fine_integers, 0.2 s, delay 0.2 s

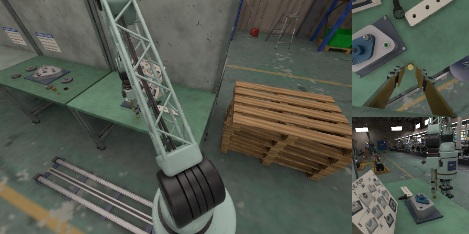R 616 -505 74, 1 0 -100, -78 62 -1, 41. Base. Camera 11 135 859, 27 -64 -72, -92 -38 0
61578,-50481,7368,-13652,28214,-46,4109,0,0,0

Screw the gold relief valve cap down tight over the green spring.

61557,-50465,5267,-13546,28355,102,4108,3,-3,1
